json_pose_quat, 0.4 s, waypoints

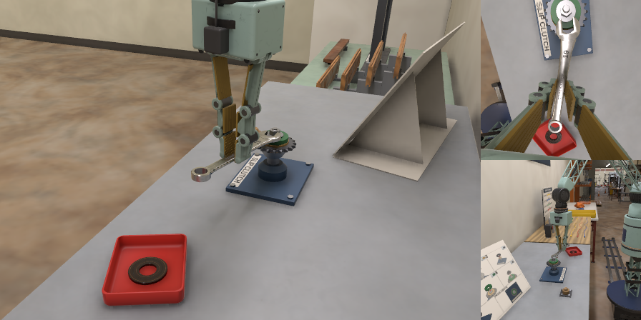R 643 521 132, 0 0 -100, 95 -30 0, 19. Camera 874 -124 457, -29 84 -46, 94 33 2
{"arm": {"position": [0.643, 0.521, 0.132], "rotation": [0.000, -0.807, -0.591, 0.001], "gripper": 0.019}}

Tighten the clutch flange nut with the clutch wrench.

{"arm": {"position": [0.644, 0.547, 0.131], "rotation": [0.002, -0.806, -0.593, -0.002], "gripper": 0.000}}
